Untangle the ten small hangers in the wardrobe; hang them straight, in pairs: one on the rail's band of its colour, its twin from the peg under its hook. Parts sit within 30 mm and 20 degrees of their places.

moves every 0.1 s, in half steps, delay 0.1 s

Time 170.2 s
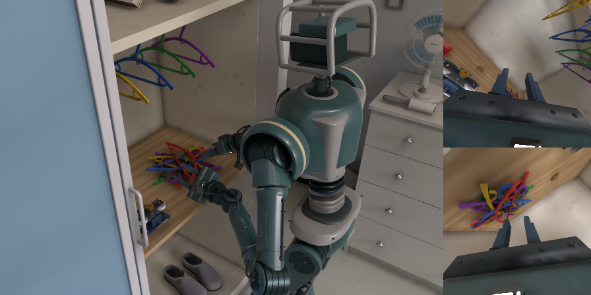C533 R480737593423558527442456431029e585728618 L463712539422493562551435556036e528719434

R414530433422526479500
R406528456437528465500
R403526484453528454500
R416524531482520450500
R435524576510506451500
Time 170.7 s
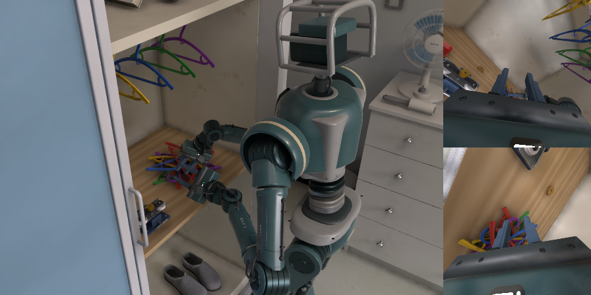C533 R456745583447585504417449477029e558726601 L463712539422493562551435556036e528719434

R460522617533494457500
R480518633543486462500
R495514629542482468500
R502512612536482476500
R505508580527488484500
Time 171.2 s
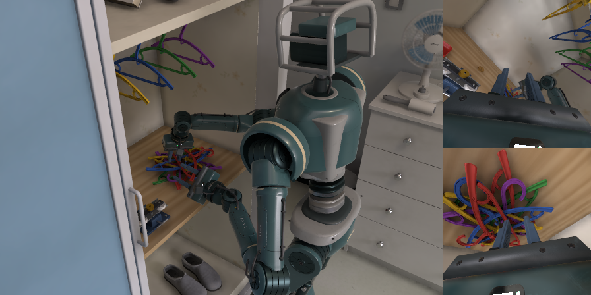C533 R449750611477593528408489462029e537706604 L463712539422493562551435556036e528719434

R506504550518492489500
R504502525
R500500512504498499500
hold
R500500502
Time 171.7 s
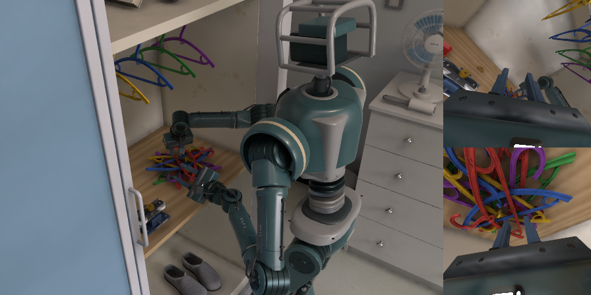C533 R450751621482591537410500457029e535702607 L463712539422493562551435556036e528719434

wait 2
R500506502508500503500
R501512508515500505500
R500524512525500510500
R499532516530500513500
R500538510523500510500
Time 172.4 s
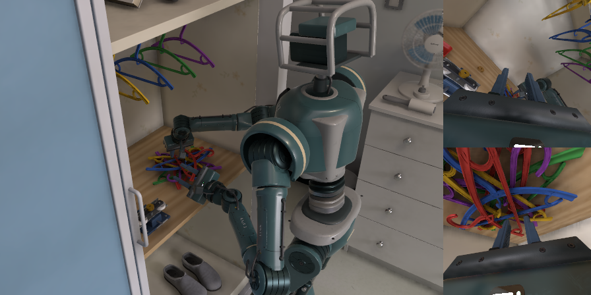C533 R450754623478586546410500457029e537704606 L463712539422493562551435556036e528719434

R499536504
R500528498
R500518500
hold
hold
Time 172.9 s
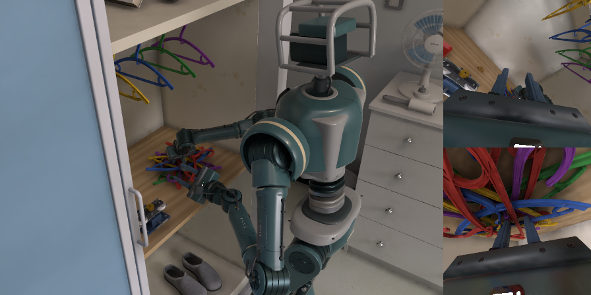C533 R450762624475580554410501457029e538707604 L463712539422493562551435556036e528719434

hold
R500500500500500500471
hold
hold
hold
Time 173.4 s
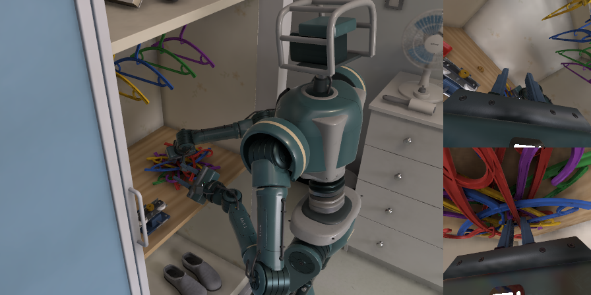C533 R450762624475580554410501457013e538707604 L463712539422493562551435556036e528719434

hold
hold
R500496500
R500488500
R500472500
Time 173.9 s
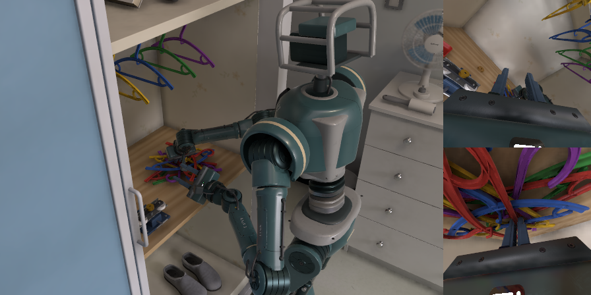C533 R450761624475580554410501457005e538707604 L463712540422493562551435556036e528719434

R500456500
R500454500
R500464500
R500480500
hold
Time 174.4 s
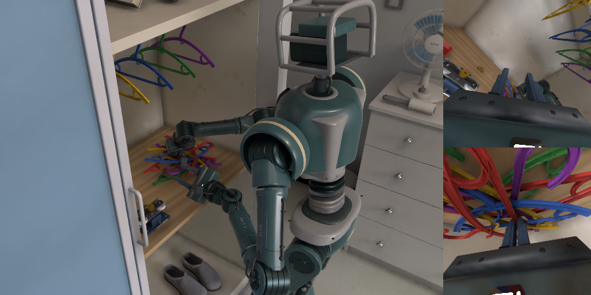C533 R450752624475580554410501457005e538706607 L463712540422493562551435556036e528719434

R500498500
hold
hold
hold
R505494507501506496500 L498502502500502498500
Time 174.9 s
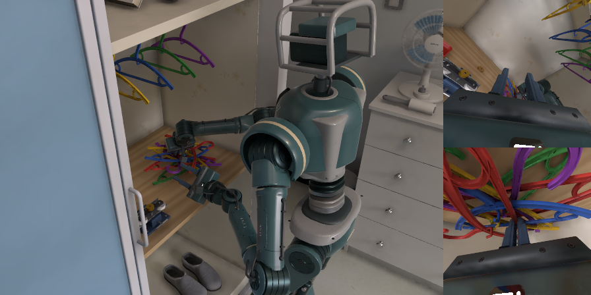C533 R450752624475580554410501457005e538706607 L463712540422493562551435556036e528719434

R510486516503518494500 L493504507499502496500
R519472530503536494500 L486506512499504494500
R528462539505552495500 L479508519498508489500
R535452544502568498500 L470512521498512486500
R536448540499580506500 L466512523498514486500
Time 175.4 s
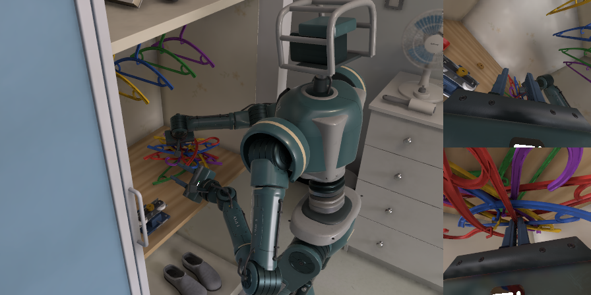C533 R454746631495579561401505485005e534700605 L459713543425498566549432555036e523719434

R531448532493586515500 L465512518500514486500
R525454518490586523500 L465510516502514486500
R520462503487584528500 L467508513506512487500
R513468494483582532500 L470506509508512487500
R507472485481580531500 L472506508508512489500
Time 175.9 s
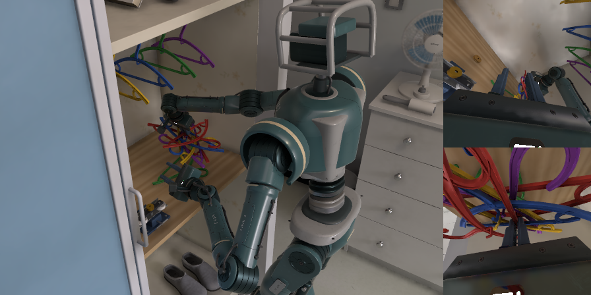C533 R461734636521586546419489557005e525684602 L450716547433505574547425547036e508715434

R502476478477580531500 L473504506508512491500
R495480471473578528500 L475504504510512491500
R493482468472578524500 L479504505509510493500
R490484464468580519500 L481502503511510494500
R486484459467580517500 L481502503511508494500
